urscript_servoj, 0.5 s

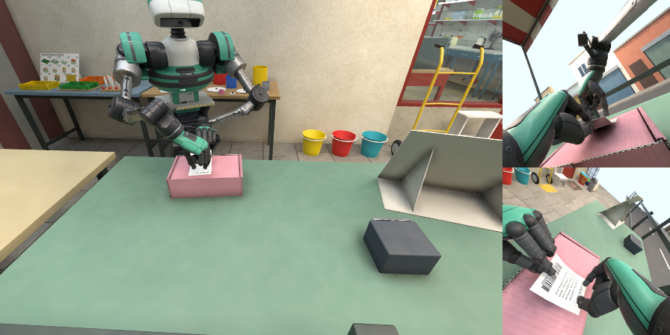R joints 58 17 -29 66 62 -84 -42, 607 -109 889, -7 0 -100, 43 90 -3, 11, tips 15 28 124, 15 65 125, 6 44 75, -10 40 66, -22 39 60. L joints 51 24 -87 102 128 65 -73, 529 -77 897, 79 -29 -53, -55 4 -84, 0, tips 17 -39 124, 18 -49 125, 6 -45 63, -10 -43 56, -22 -42 51. Torso joints 250. Base. Camera 1273 -259 1297, -75 39 -53, 46 89 1
servoj([1.0060, 0.3049, -0.5000, 1.1590, 1.0737, -1.4660, -0.7329]) # right
rq_move(226) # right
set_thumb([0.015, 0.028, 0.124]) # right
set_index([0.015, 0.065, 0.125]) # right
set_middle([0.006, 0.044, 0.075]) # right
set_ring([-0.010, 0.040, 0.066]) # right
set_little([-0.022, 0.039, 0.060]) # right
servoj([0.8981, 0.4148, -1.5249, 1.7725, 2.2353, 1.1429, -1.2767]) # left
rq_move(255) # left
set_thumb([0.017, -0.039, 0.124]) # left
set_index([0.018, -0.049, 0.125]) # left
set_middle([0.006, -0.045, 0.063]) # left
set_ring([-0.010, -0.043, 0.056]) # left
set_little([-0.022, -0.042, 0.051]) # left
set_torso([0.250])
set_base([0.000, 0.000, 0.0000])

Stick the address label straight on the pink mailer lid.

servoj([1.0048, 0.3020, -0.5010, 1.1560, 1.0716, -1.4600, -0.7344]) # right
set_thumb([0.015, 0.029, 0.124]) # right
set_middle([0.006, 0.043, 0.074]) # right
set_little([-0.021, 0.039, 0.059]) # right
servoj([0.8976, 0.4129, -1.5246, 1.7727, 2.2353, 1.1439, -1.2785]) # left
set_thumb([0.020, -0.048, 0.121]) # left
set_index([0.018, -0.040, 0.121]) # left
set_ring([-0.010, -0.042, 0.056]) # left
set_base([0.000, 0.000, 0.0001])
